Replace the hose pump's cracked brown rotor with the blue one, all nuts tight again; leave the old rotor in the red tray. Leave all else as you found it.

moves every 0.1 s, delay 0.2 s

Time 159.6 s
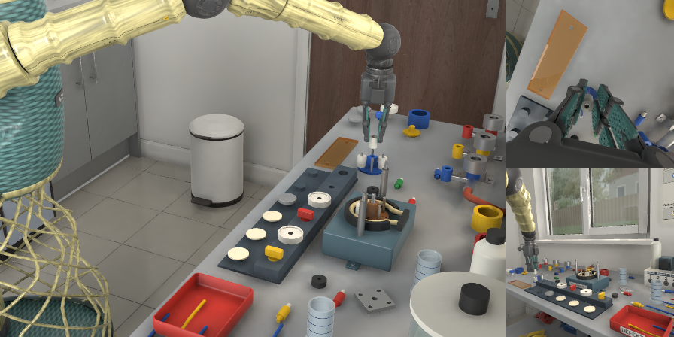C526 R576661635500600500598500482020e475562583

hold
hold
R499500499
hold
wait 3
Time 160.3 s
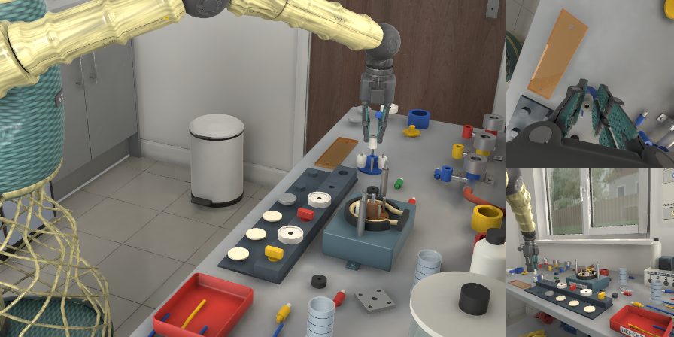C526 R576661635500600500598500482020e475562583

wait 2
R501500501
R502501501
R501503501
R501504500
R500505500
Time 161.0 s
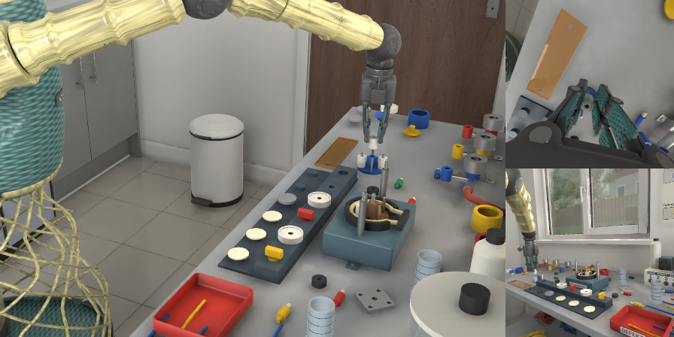C526 R576662635500600500598500482020e476563584

R500505500
R500505500
R500505500
R500506500
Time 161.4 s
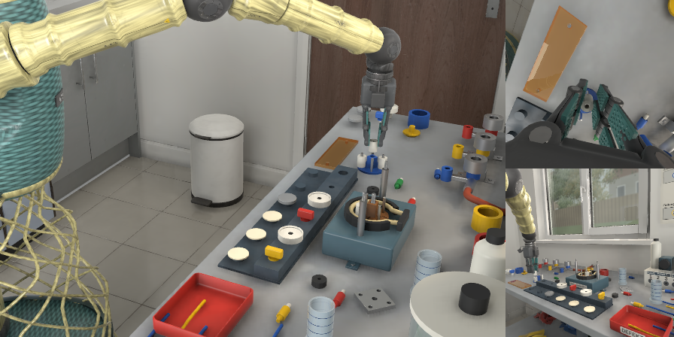C526 R576664635500600500598500482020e476565584

R500506500
R500506500
R500505500
R500505500
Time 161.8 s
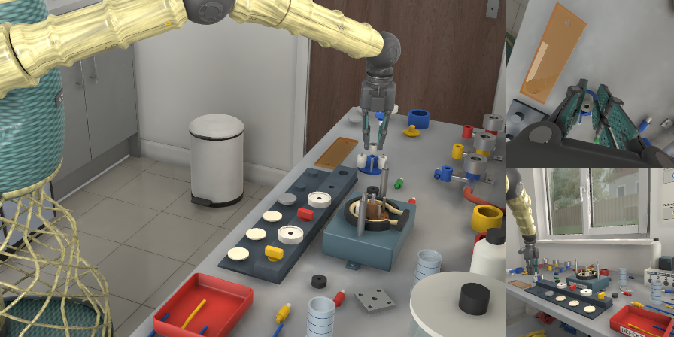C526 R577667635500600500598500482020e476566584

R500505500
R499505500
R499505500
R500505500
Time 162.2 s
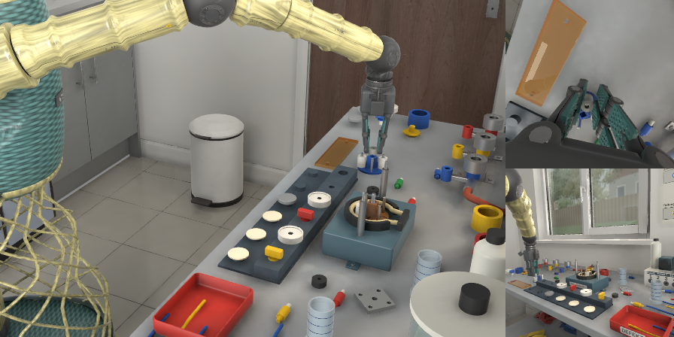C526 R576670635500600500598500482020e477567584

R500506500
R500506500
hold
hold
